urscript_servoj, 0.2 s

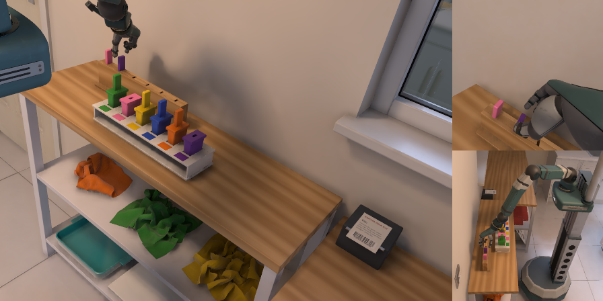R joints -29 71 82 -14 31, 628 352 155, -3 34 -94, 100 8 0, 20, tips 15 22 125, 15 72 126, 6 43 74. Torso joints 936. Camera -194 -680 737, 67 46 -58, 64 -75 15
servoj([-0.5088, 1.2418, 1.4239, -0.2453, 0.5482])
rq_move(201)
set_thumb([0.015, 0.022, 0.125])
set_index([0.015, 0.072, 0.126])
set_middle([0.006, 0.043, 0.074])
set_torso([0.936])

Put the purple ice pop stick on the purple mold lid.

servoj([-0.5075, 1.2498, 1.4188, -0.2493, 0.5476])
rq_move(206)
set_thumb([0.015, 0.025, 0.125])
set_index([0.015, 0.069, 0.126])
